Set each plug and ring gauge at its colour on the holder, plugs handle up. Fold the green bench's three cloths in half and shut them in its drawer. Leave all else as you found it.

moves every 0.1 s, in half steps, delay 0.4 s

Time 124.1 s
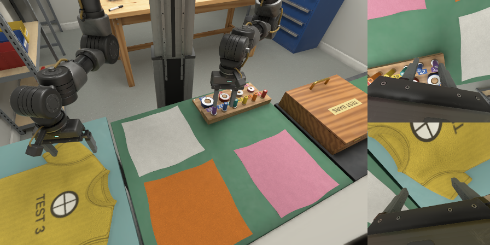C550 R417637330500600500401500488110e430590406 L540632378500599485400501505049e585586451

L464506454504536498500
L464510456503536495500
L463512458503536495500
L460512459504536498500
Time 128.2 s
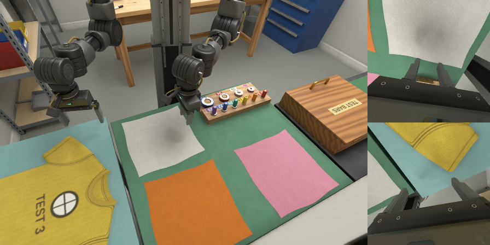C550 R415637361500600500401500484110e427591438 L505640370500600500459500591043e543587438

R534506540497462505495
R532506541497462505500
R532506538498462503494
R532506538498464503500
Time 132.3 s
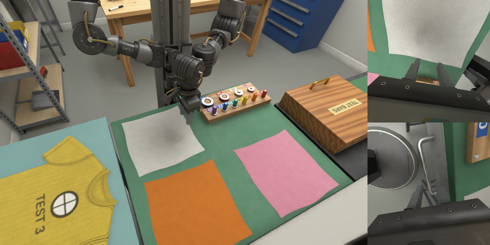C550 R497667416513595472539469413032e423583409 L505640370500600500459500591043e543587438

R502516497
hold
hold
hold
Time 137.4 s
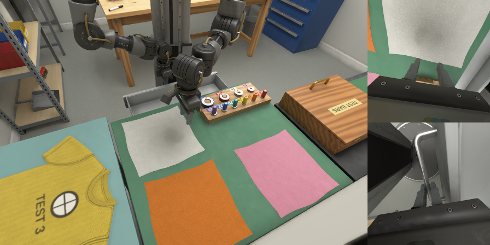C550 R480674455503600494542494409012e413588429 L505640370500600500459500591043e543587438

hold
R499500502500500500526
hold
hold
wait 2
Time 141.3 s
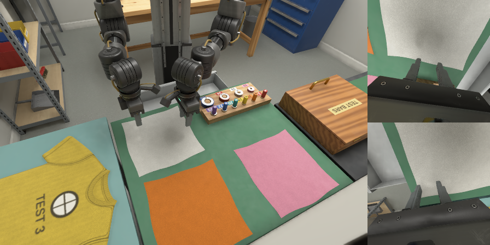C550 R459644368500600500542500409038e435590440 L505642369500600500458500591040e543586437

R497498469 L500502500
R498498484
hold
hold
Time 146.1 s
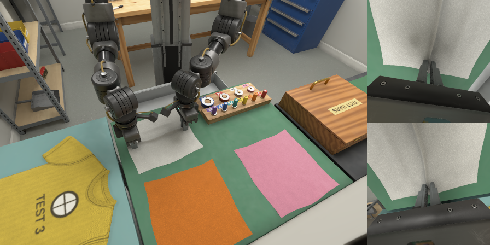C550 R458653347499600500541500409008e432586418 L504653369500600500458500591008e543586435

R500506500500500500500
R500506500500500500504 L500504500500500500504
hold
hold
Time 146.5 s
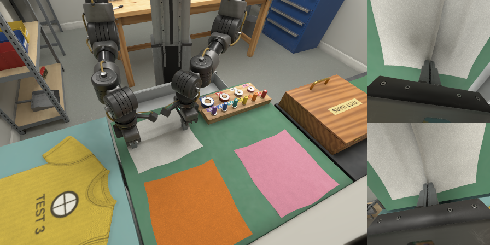C550 R458653347500600500542500409002e432586418 L504653369500600500458500591002e543586435

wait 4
R502498501 L500498500
R502492501498500499500 L502490501497500501500
R503482502494500498500 L502482501494498501500
R504474505494500498500 L503474502493498503500
R504468505492500497500 L504468505492500502500
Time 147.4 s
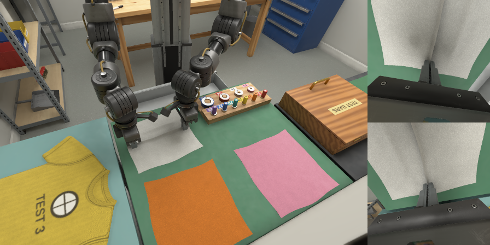C550 R458653347500600500542500409002e432586418 L504653369500600500458500591002e543586435

R503464502493500496500 L505464503490500500500
R504460505493500496500 L505460503489500502500
R504456505491500496500 L504458505488500504500
R506454509489500495500 L506454509488500504500
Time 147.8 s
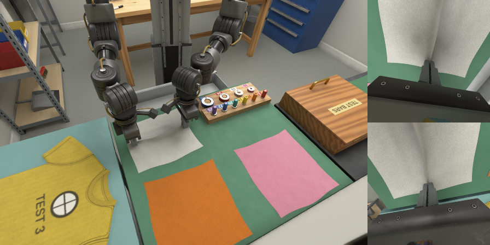C550 R459649348501600496542496409002e432587422 L505649369499600496458503590002e546587439

R505454513489500495500 L505454513486498503500
R507458522489500495500 L505458521487498501500
R505462528491500496500 L505462525487498501500
R506468533491500496500 L506468531488498499500
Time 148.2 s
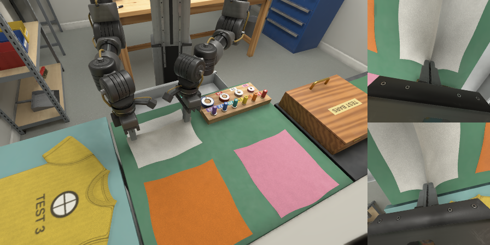C550 R459641349504599491541490410002e435588426 L506641370497599488458510590002e549588442

R505472535491500496500 L506472538489500498500
R505476539492500497500 L505476539491500499500
R504480544492500497500 L504480541491498499500
R504484544491500496500 L503484543492498497500
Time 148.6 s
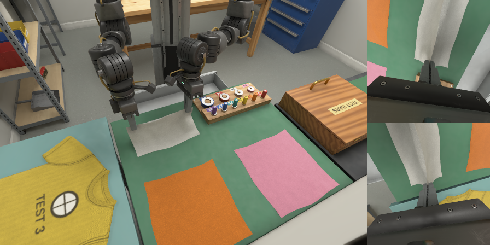C550 R460632353508598483541481411002e438590435 L507632374496598478456518588002e556590447

R501486544491500496500 L503486546492500497500
R500490546 L501490549
R499494548498500499500 L499494548498500499500
R498500549 L498500549501500498500
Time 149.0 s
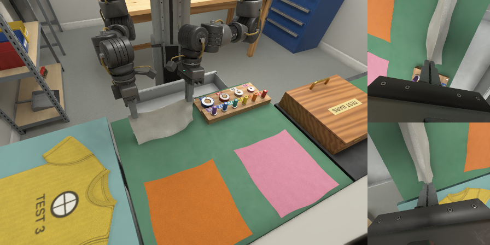C550 R461627361510597477540475412002e440590446 L507627382498596471456525586002e567589448

R498504549 L496504548504500498500
R495506547503500499500 L495506547
R495508547 L495508547504500498500
R497510544502500501500 L495508543
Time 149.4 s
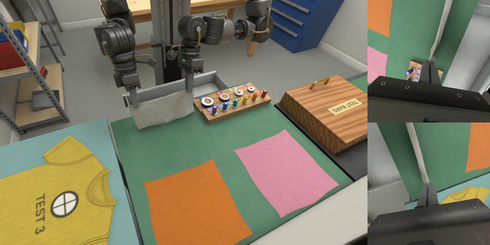C550 R461624372512595473540470413002e437590460 L508624393500594467456529585002e577587445

R496508538503500502500 L496508538503500499500
R495508533 L495506533503500499500
R497506529 L495506528
R497504522 L499504523501500498500
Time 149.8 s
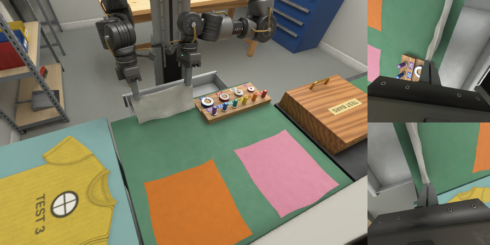C550 R460626382512596474539471413002e432588468 L507626404501595469456528586002e578587446

R498504518 L499504516
L499502509501500498500
hold
R500500500
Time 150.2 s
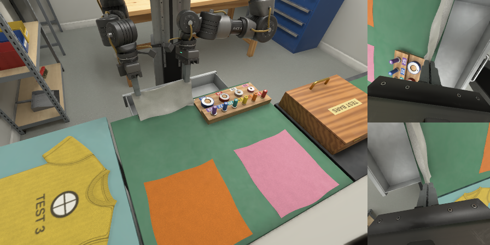C550 R459627389511596475540473412002e429587473 L506627410501596471456527586002e579587446

L500500500
hold
hold
hold
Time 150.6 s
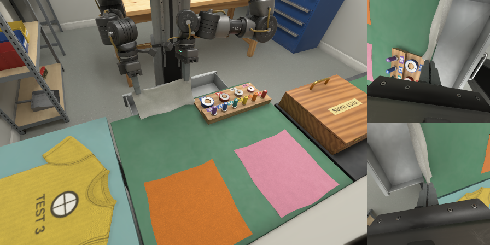C550 R459627391512596475540472412002e428587474 L505627412502596471457527586002e579587446

hold
R497500505 L498500506
R494500513502500501500 L495500511502500501500
R492500519 L493500517
R491500520502500501500 L490500522502500501500
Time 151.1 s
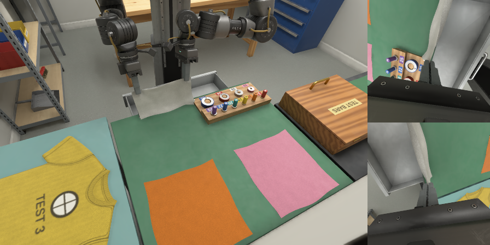C550 R459627391512596475540473412002e427587474 L505627412502596471457527586002e579587446

R489500524502500501500 L488500525502502501500
R487502527503500502500 L487502527503502499500
R487508527503498502500 L489510527504500501500
R490518522503498502500 L490518522506500499500
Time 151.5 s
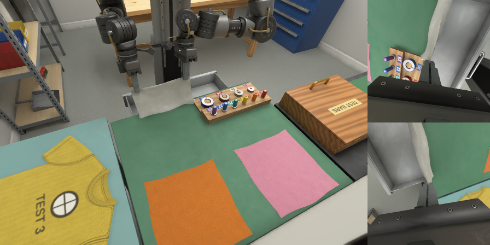C550 R458628394511596476540473412002e427586476 L504627415502596472457526586002e578587447

R495528511503500502500 L497528512
R499532497 L499532502504500498500
R504534491503500499500 L504534491505500496500
R507534490 L505534489505500496500
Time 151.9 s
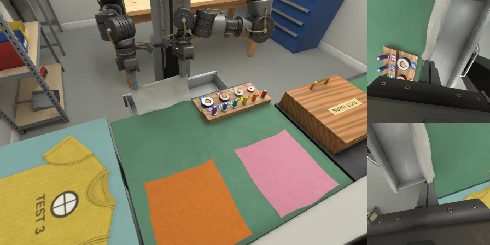C550 R455629400510597478541476412002e424585481 L502629420501597475457523587002e576588448

R508532488 L509530487502500497500
R507530486502500501500 L507528486502500497500
R507530486 L507528483503500495500
R506526485 L507528483503500495500
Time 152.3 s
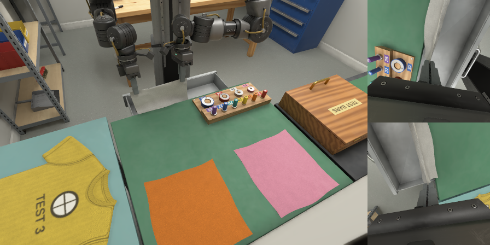C550 R455635398509598480541478411002e416586476 L502636420503597478458522588002e575588449

R506522485 L506524487
R508520488 L507520490501500498500
R506516492 L506516492502500497500
R503514492502500501500 L503512492
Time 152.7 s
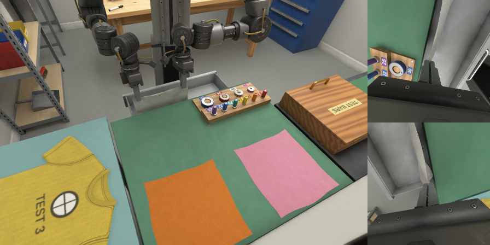C550 R457642395508598481541479411002e406587465 L504643416507598480459521589002e574588450

L502506497
hold
hold
L500500500
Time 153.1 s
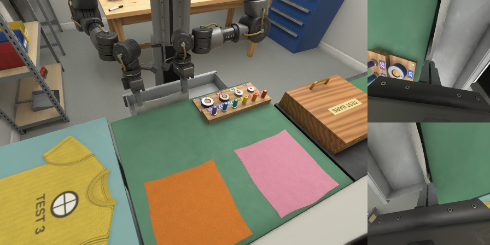C550 R458646393508598481541479411002e403587460 L504646415508598481459520589002e573589450

hold
hold
hold
hold
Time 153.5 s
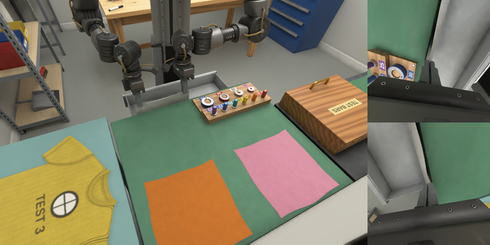C550 R458646393508598481541480411002e404587459 L505647414508598481459520589002e573589450

hold
hold
R497504505 L497504505
R496510509 L496510509
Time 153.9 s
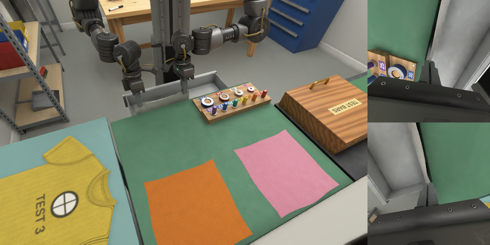C550 R458646393508598481541480411002e404587459 L505647414508598481459520589002e573589450

R494514515498500499500 L493514514
R493516517 L493516517
R489518519 L492518519
R490520522 L491520520
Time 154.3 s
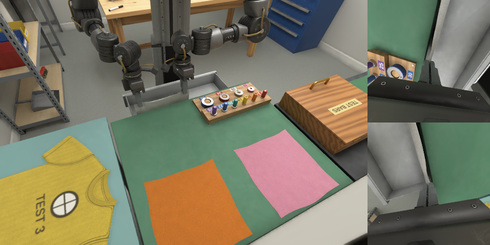C550 R458647394508598481541480411002e401587458 L504648415508598481459521589002e573589449

R490520522 L490520522
R490520522 L489518524500502500500
R490520522 L490520522
R490522522 L490520522
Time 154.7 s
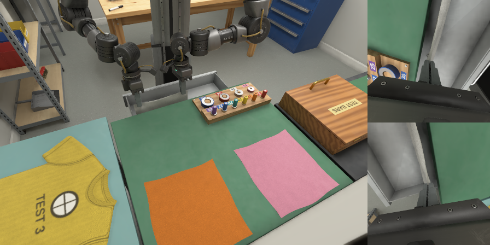C550 R456651397508598481541479411002e394584456 L503651418509598481459521589002e573588448

R490522522 L491522520
R491522520 L491522520
R491522520 L491522520
R491522520 L491520520
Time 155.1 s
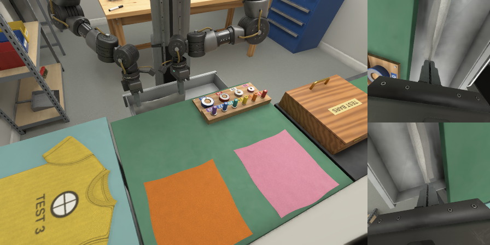C550 R454655402508598481541479411002e387582453 L501655423509598481460521589002e572588445

R492522519 L492522519
R492522519 L492522519
R492524519 L492524519502500501500
R492524519502498501500 L491524520
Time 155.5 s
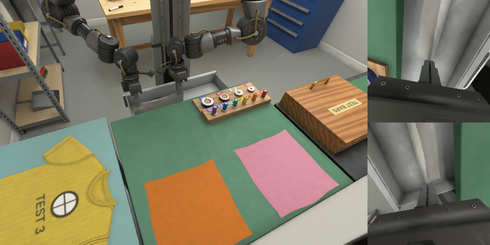C550 R452660406508598481541479411002e383580452 L499660427509598481460521589002e569588444

R492522519 L491524520
R491522520 L492522519
R492524519 L493522517
R493522517 L492522519503500499500
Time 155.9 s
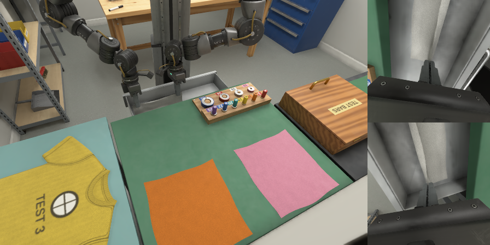C550 R450665410508598481541479411002e382579452 L497665431508598482459520589002e567588443

R494520515 L492520516
R494518515 L494516513
R495514511 L496514509
R496510509 L497512508
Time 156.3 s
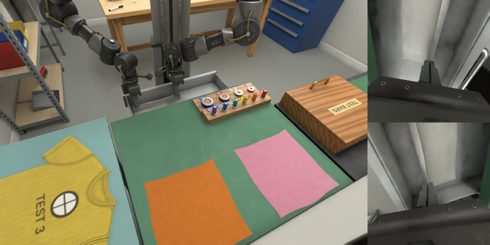C550 R448670414508598482541480411002e382579453 L495670436508598482459520589002e563589444

R499504504503500499500 L498506506
hold
R500500500
hold
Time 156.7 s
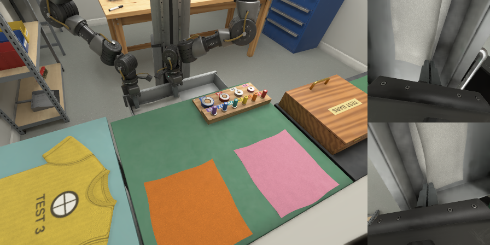C550 R447674417508598482542480411002e382579454 L493674438508598483459519589002e560589445

R500500500500500500518 L500500500500500500518
hold
hold
hold
hold
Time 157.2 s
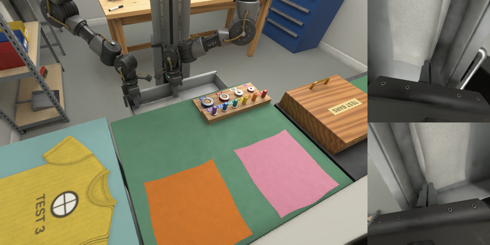C550 R447674417508598483541481411002e382579454 L493674438508598483459519589002e560589445

hold
R499494502502500501500 L499494502503500502500
R498490503505500503500 L498488503507500504500
R499484504511502505500 L498482506509500504500
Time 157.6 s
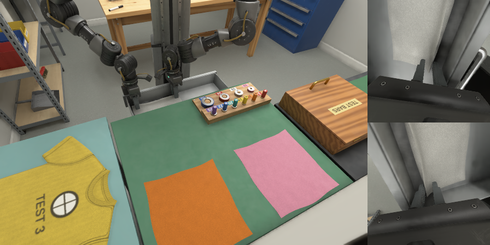C550 R447674417508598483541481411020e382579454 L493674438508598483459519589020e560589445

R499480504513502506500 L499480504511500505500
R496474502508500506500 L501476503509498504500
R497472501505500503500 L502472501505498503500
R501470498 L501470498503500502500
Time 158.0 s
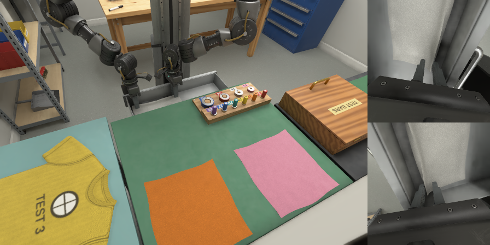C550 R447672418507599485542484411020e382579454 L493672439506599486459515590020e562589446

R502470497 L502468497
R502468497 L501468496
R502470497 L502470497
R502472497 L502472497
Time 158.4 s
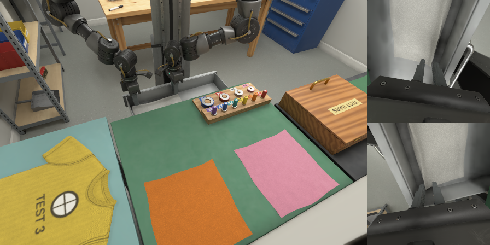C550 R446667418504600491541490409020e382579455 L493667439504600492458509590020e565590452

R502474497502500501500 L502474497
R502476497 L501476496
R502480497 L501480498
L501490498
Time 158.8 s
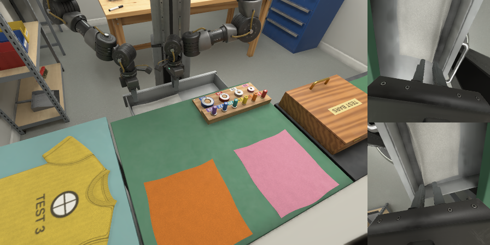C550 R447660417504600491541490409020e382579458 L494660439503600492458508591020e567590454

hold
hold
hold
B504500503
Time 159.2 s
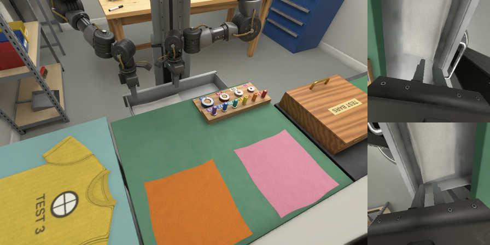C550 R447656417503600492541491409020e385580463 L494655438503600492458508591020e567590456

B516500512
B528501522
B534501526
B528501521
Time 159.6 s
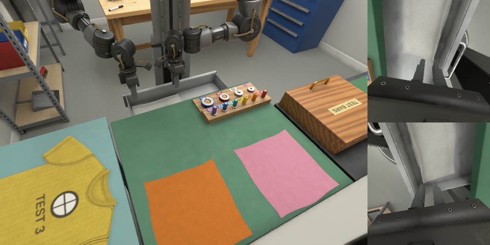C550 R447656416503600492541491409020e385580463 L494655438503600492458509590020e567590456

hold
hold
hold
hold
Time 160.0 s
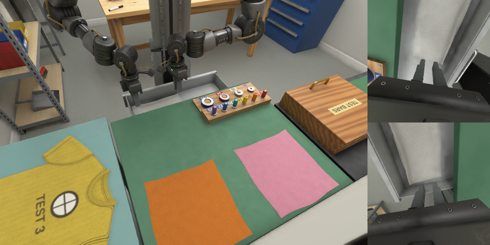C550 R453656400504600492547492412020e388580443 L498656424504600493452508588020e570590449

hold
hold
hold
hold
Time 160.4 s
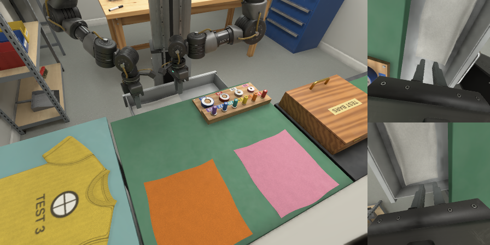C550 R453655402504600491547491413020e388580443 L498655427504600492452509587020e570590449

hold
hold
hold
hold
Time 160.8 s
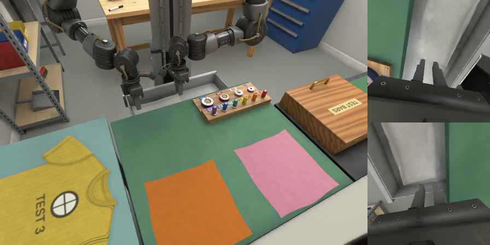C550 R453656400504600492547491412020e388580442 L498656425504600493452508587020e570590449

hold
hold
hold
R503490490500502500500 L503490490499502502500
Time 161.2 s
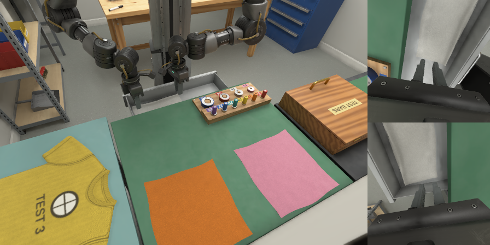C550 R453656401504600492547491412020e388580443 L498656425504600492452509587020e570590449

R507480478498504499500 L506480477496504502500
R512470469497504498500 L510470465495504503500e517496488
R512462459497504498500 L513462457493506502500e521496486
R513454447494506498500 L516456447492508504500e521496486
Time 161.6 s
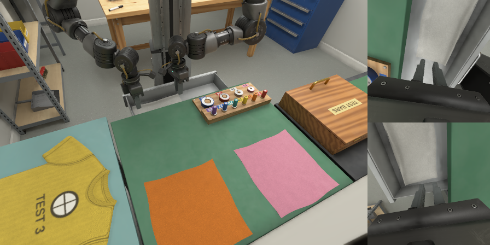C550 R453655401504600492547491412020e388580443 L498655425504600492452509587020e570590449

R514452440494508498500 L517454432489508504500e517496485
R513456429494506498500 L516458424490504503500e507498491
R511464425496502499500 L514464417492500504500e497500490
R510468419493500499500 L512470416492500504500e492502491
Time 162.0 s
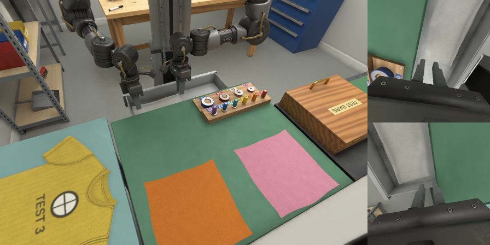C550 R456647392506599489544487411020e405584453 L501647416501599487456512589020e574589447

R509470421494500498500 L511472415490500503500
R510472419494500498500 L512472413490498503500
R514472420496500499500 L515474413493498502500
R516472418 L518474415
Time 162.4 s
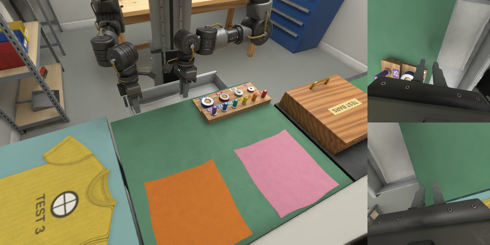C550 R459640377507599485541483410020e432588454 L504639399498598481458516589020e574589446

R516472421e522504426 L520474416501500498500
R518472422502500501500e510502422 L521474418502500497500
R518474422503500502500e504500420 L520474419504500498500
R520474422503500502500e507496417 L523474419504500498500
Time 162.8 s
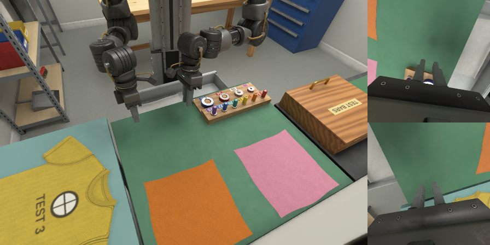C550 R461634362509598482541480411020e443589444 L507634383496597477457519588020e570590444

R522474423503500502500 L523474419504500498500
R522474423 L524474417502500497500
R520474422503502502500 L522474416502500497500
R522474423 L523474419505500497500
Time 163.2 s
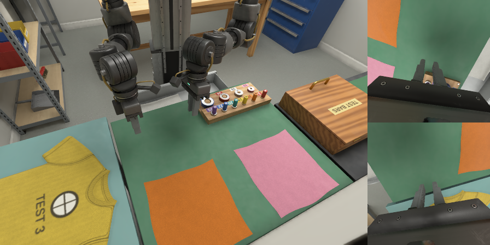C550 R465628343507598484541483411020e447589424 L512628364497598480457517589020e557589438

R521474428503500500500 L522474426
R512482456 L514482453501500498500
R504492485500500500500 Le508494481
hold
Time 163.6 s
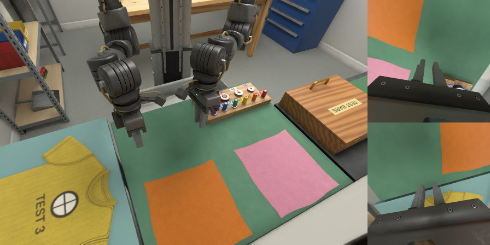C550 R470624329506599486541485410020e449587410 L517624348499599483457515589020e552587428

R500498503499500502503 L501498506500500500503e512498494
R506492482502500501500 L506492482503502500500e501490476
R517484450504502501507 L517484445506502499507
R525476426506504502500 L525476423508504499500
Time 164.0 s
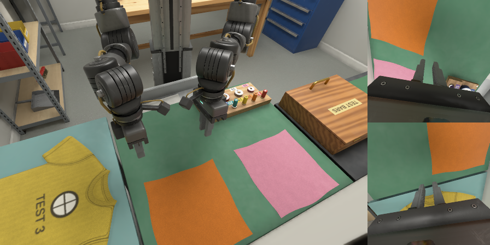C550 R472621321506599488541486410020e451583399 L519621340499599485458514590020e549583418

R529474421508504503504 L528472418508504499504
R529472424508504503500 L529470421508504499500
R529468427508504503504 L529470424508504499504
R527468430506504502500 L528470428508504499500
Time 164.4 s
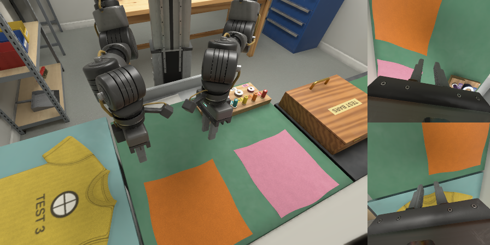C550 R474618315505599489540488409027e451581393 L522618334499599487459511590027e549581413

R525472433506502502500 L526474431507504498500
R522478439506502502500 L524476437506502499500
R519478449504502501503 L521478448506502499503
R516484464503502500500 L515484461
